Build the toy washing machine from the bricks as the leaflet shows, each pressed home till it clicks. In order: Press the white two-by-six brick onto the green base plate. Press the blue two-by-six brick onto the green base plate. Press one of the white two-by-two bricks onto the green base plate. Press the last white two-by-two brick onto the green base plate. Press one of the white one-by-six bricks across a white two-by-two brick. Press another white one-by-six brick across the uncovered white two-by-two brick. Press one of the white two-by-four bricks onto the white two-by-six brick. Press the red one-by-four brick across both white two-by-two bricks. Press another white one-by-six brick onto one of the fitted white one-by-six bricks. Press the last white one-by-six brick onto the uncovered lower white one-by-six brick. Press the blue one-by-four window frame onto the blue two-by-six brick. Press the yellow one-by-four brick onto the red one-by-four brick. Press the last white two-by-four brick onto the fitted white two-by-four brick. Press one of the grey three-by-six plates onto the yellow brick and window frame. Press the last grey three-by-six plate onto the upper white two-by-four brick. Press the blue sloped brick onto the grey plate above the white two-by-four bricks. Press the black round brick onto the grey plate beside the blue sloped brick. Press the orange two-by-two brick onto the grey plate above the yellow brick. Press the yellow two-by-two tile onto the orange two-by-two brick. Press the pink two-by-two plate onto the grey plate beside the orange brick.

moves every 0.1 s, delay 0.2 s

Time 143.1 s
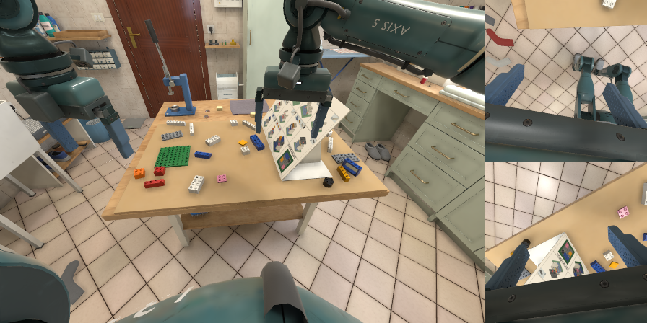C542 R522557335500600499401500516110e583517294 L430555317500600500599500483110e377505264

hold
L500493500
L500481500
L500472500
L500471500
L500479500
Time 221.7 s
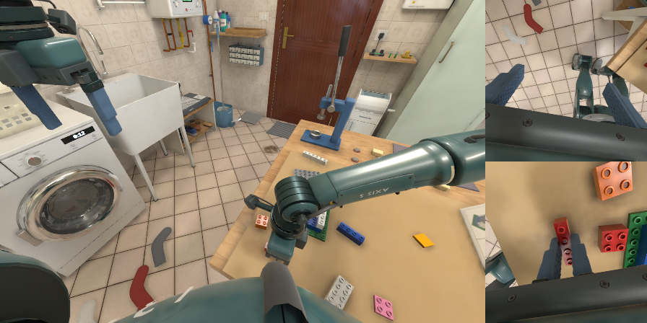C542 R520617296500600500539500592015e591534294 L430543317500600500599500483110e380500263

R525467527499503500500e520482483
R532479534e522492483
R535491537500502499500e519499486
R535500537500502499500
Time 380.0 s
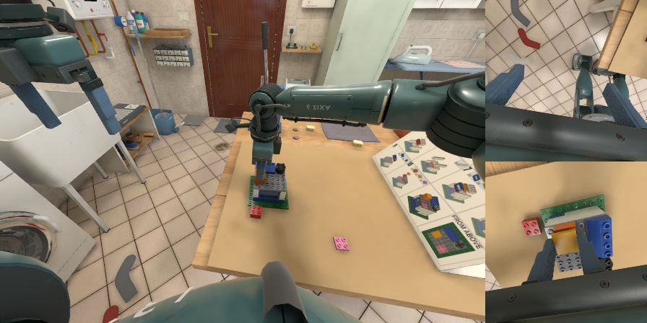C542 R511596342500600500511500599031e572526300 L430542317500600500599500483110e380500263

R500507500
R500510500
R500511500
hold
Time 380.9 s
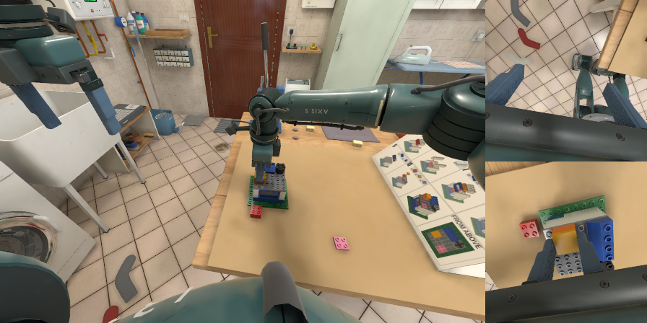C542 R511598342500600500511500599031e571528300 L430542317500600500599500483110e380500263

hold
hold
R500497499
R501494499500500500473
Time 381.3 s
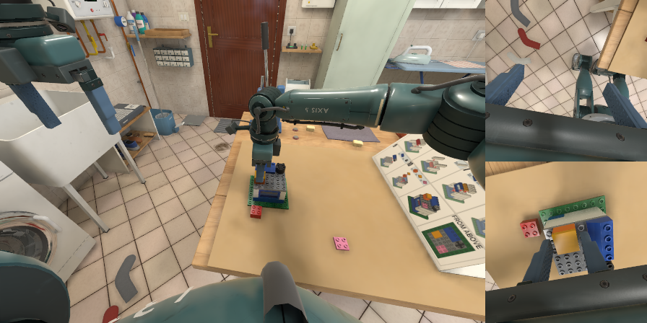C542 R511597342500600499511500599039e571528300 L430542317500600500599500483110e380500263

R501495500
hold
hold
hold
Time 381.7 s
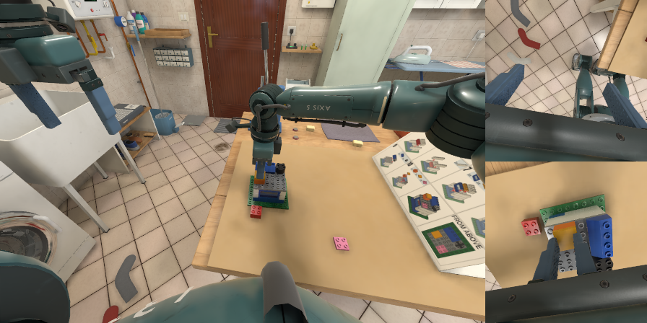C542 R511596342500600499511500599017e572527300 L430542317500600500599500483110e380500263

R500503500
R500506500
R500507500
R500508500
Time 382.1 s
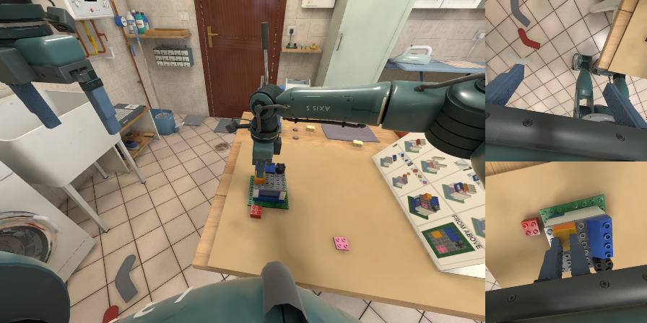C542 R511597342500600499511501599012e572527300 L430542317500600500599500483110e380500263

R500512500
R500515500
R500516500
hold
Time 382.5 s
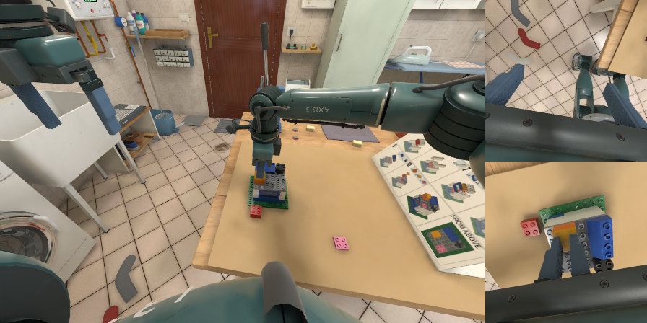C541 R511597343500600500511500599012e572528300 L430542317500600500599500483110e380500263

hold
R500507500
R501499499500500500536
R507492494
R516488487
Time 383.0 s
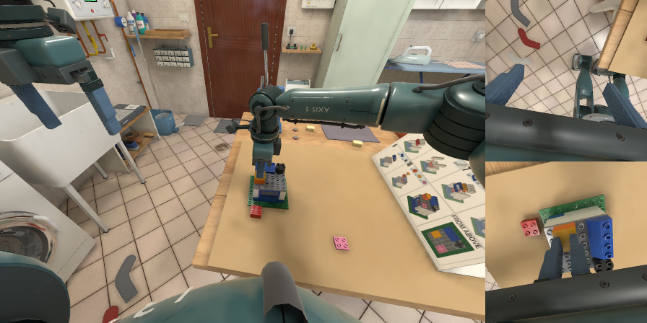C542 R511597342500600500511500599012e572527300 L430542317500600500599500483110e380500263

R527494478
R536504472
R540511469
R541513468500499500500e542498478
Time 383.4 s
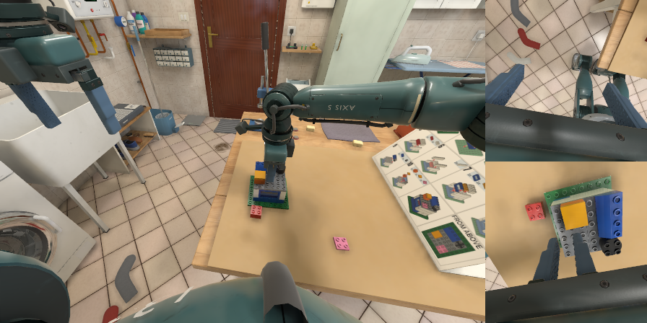C542 R519594335500600500511500599025e580524297 L430542317500600500599500483110e380500263

R541515467e540500476
R540516468e539503474
R540517469e537506472
R540517469e536507469
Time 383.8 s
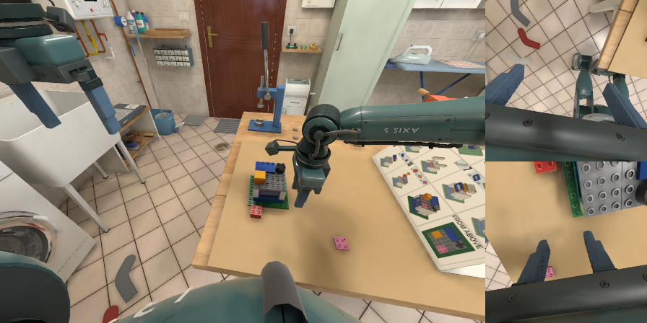C542 R537600322500600501510499599048e598524288 L430542317500600500599500483110e380500263

R540517468499499500500e536508465
R539517469
R533514474
R524511480500500499500
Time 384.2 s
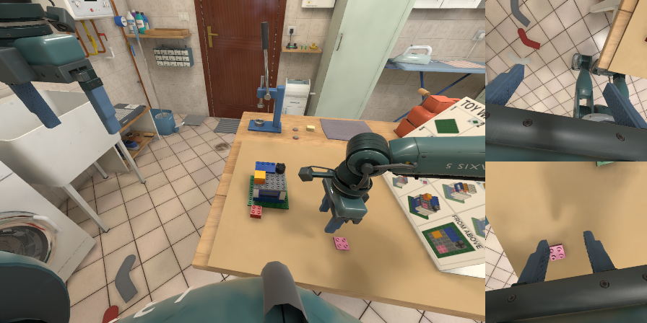C542 R554607308499600500509500600048e614527274 L430542317500600500599500483110e380500263

R513506489
hold
hold
R500500501
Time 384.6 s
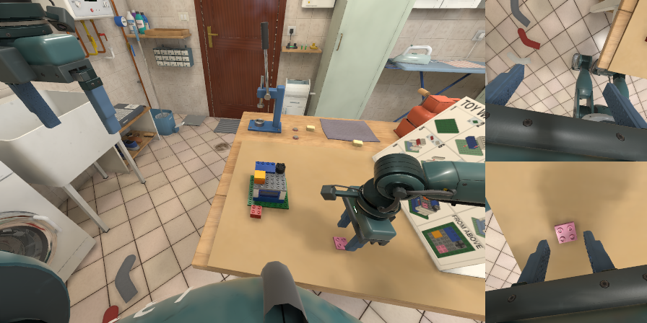C542 R562610301500600500509500600048e622530263 L430542317500600500599500483110e380500263

R500501501
R501505500
R502509499
R502513499
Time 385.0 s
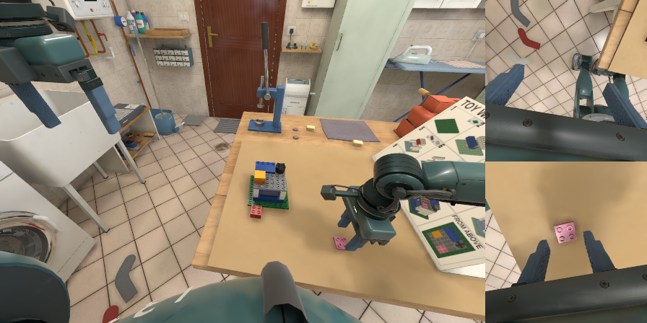C542 R562611302500600500509500600048e622530264 L430542317500600500599500483110e380500263

R501515500
R500514500
R500511500
R500508500
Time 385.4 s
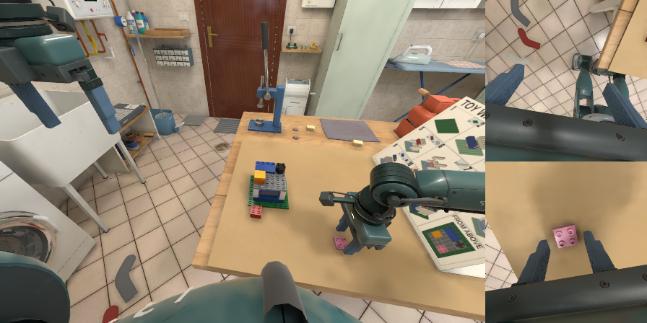C542 R563616301500600500509500600048e622532264 L430542317500600500599500483110e380500263

R500505500
hold
hold
R500500500500500500460
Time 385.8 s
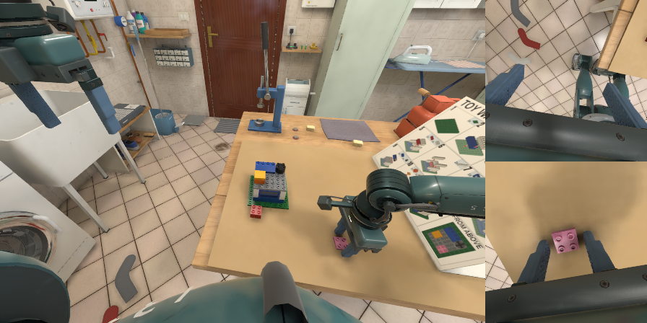C542 R563619301500600500509500600048e622534265 L430542317500600500599500483110e380500262

R500500500500500500460
R500500500500500500460
R500500500500500500462
hold
hold
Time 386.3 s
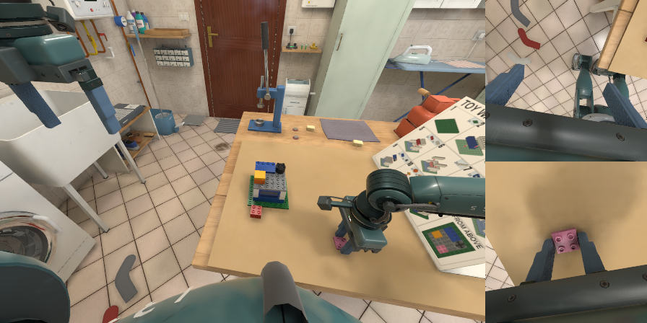C542 R563619301500600500509500600031e622534265 L430542317500600500599500483110e380500263

R499498501
R496489503
R492480508e496487505
R483475516
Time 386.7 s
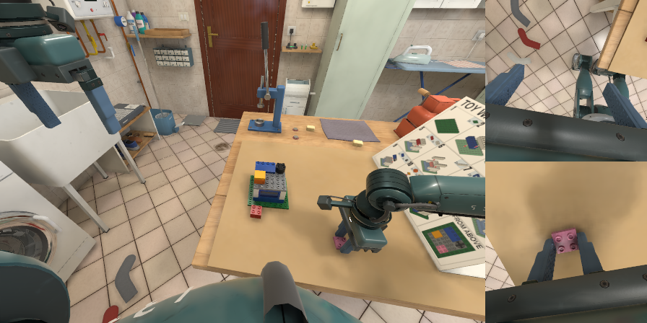C542 R563619302500600500509500600031e622534265 L430542317500600500599500483110e380500263

R474474525
R468476531
R466478533
R465480533500501500500
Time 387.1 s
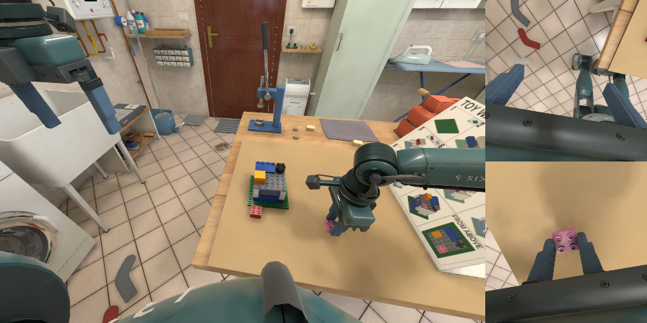C542 R554608310500600500509500600031e617529271 L430542317500600500599500483110e380500263

R465482533
R466485533e464493526
R467488532e464493523
R471492529500501500500e467499520
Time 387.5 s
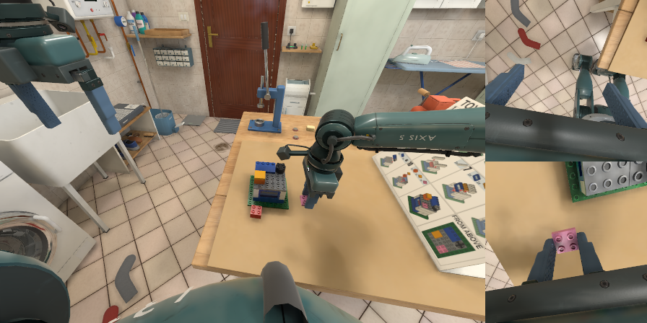C542 R540600324501600499510501599031e603525284 L430542317500600500599500483110e380500263

R476497524
R484505516
R491509509
R497507504
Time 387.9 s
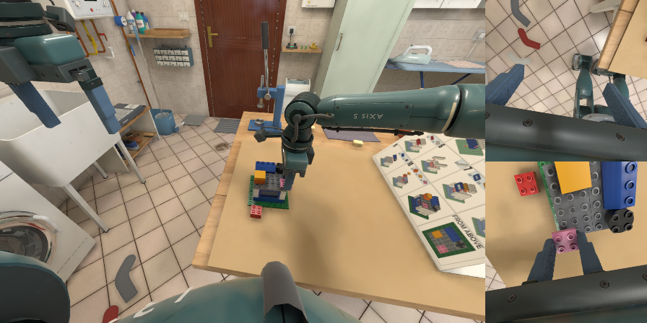C542 R528597335501600499511501599031e589525293 L430542317500600500599500483110e380500262

hold
hold
hold
R500502500
R500503500
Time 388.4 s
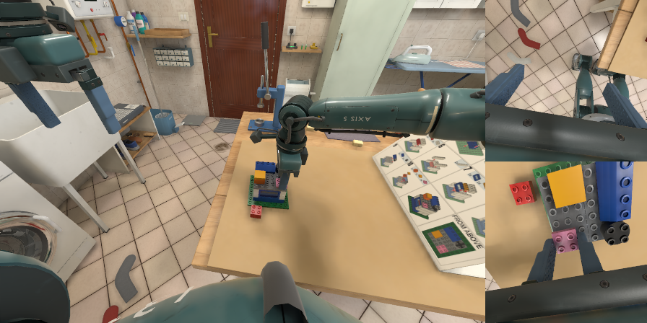C542 R527600336501600499511500599031e586526295 L430542317500600500599500483110e380500263

R500504500
R500504500
R500507500
R500511500
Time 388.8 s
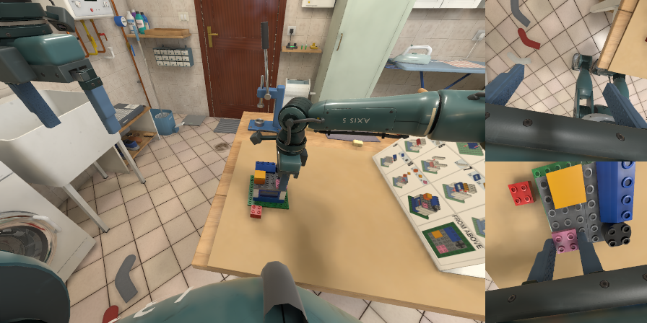C542 R527601336501600500511500599031e586527295 L430542317500600500599500483110e380500263

R500511499
hold
hold
R500504499
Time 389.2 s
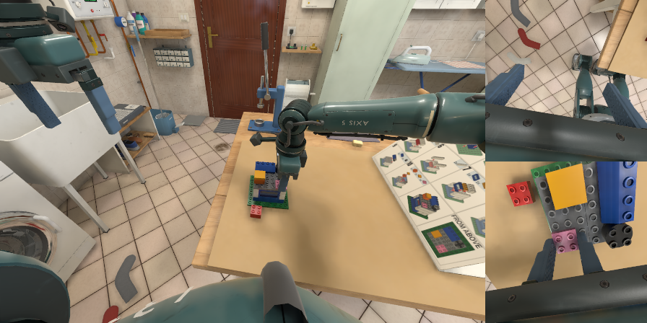C542 R527602337501600500511500599031e586528295 L430542317500600500599500483110e380500263

R500501500499500500510
R500500500499500500508
hold
hold
R500498499
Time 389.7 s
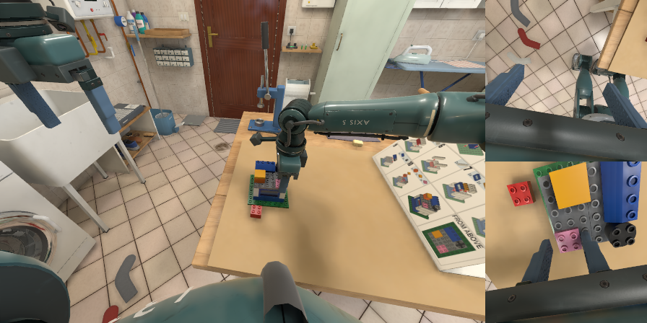C542 R527602336501600500511500599040e587527295 L430542317500600500599500483110e380500263

R500488499
R501476498500500500531
R508466491
R517463481
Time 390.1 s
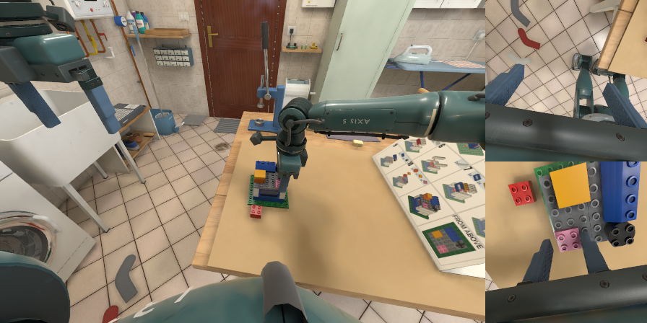C542 R527600336501600500511500599039e587527295 L430542317500600500599500483110e380500262

R524464474
R527468470e531480473
R528470468500500500500
R527473468
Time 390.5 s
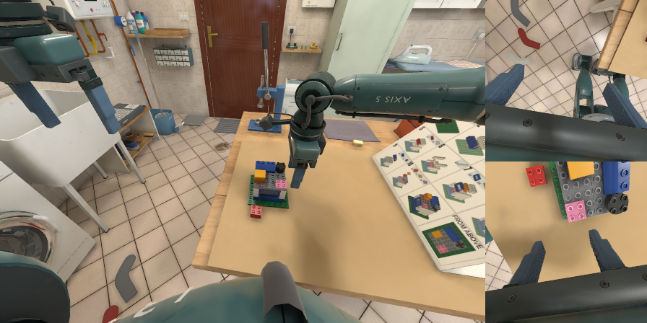C542 R533585329501600500511500599067e595519288 L430542317500600500599500483110e380500263

R523478472
R518484479
R510491488
hold
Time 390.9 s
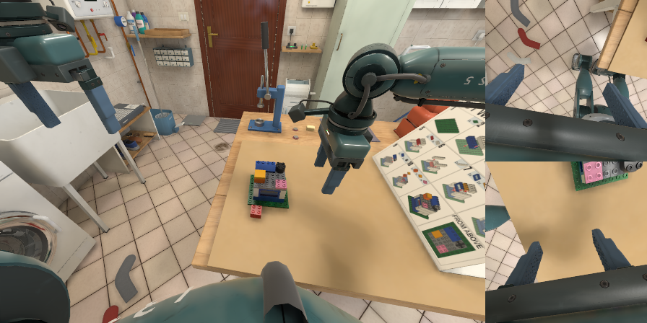C542 R544574317500600500511500599070e607513276 L430542317500600500599500483110e380500263

R501500500500500500500
hold
hold
hold
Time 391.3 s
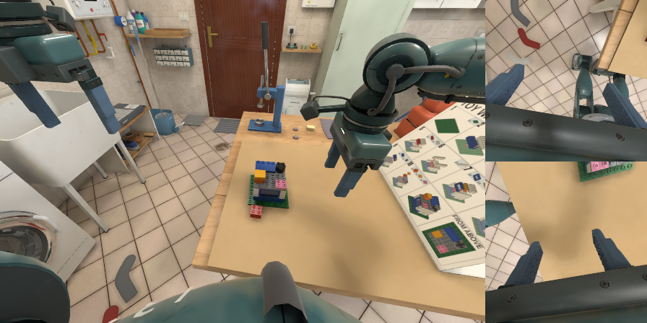C542 R546571314500600500511500599070e610513273 L430542317500600500599500483110e380500262

hold
hold
hold
hold
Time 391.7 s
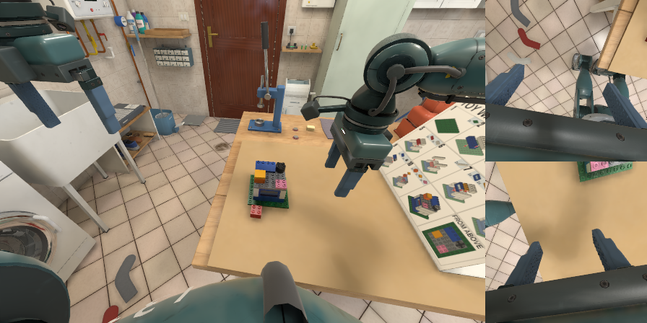C542 R546571314500600500511500599070e610513273 L430542317500600500599500483110e380500262

hold
hold
hold
hold
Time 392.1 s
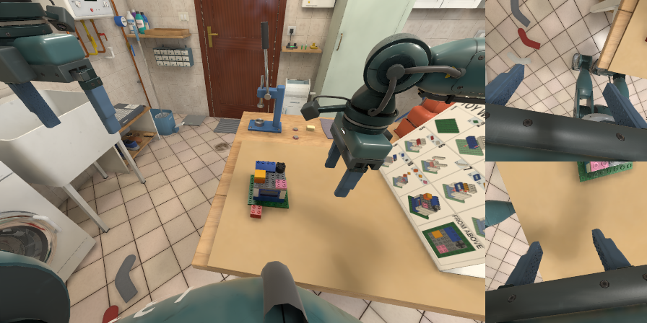C542 R546571314500600500511500599070e610513273 L430542317500600500599500483110e380500263

done
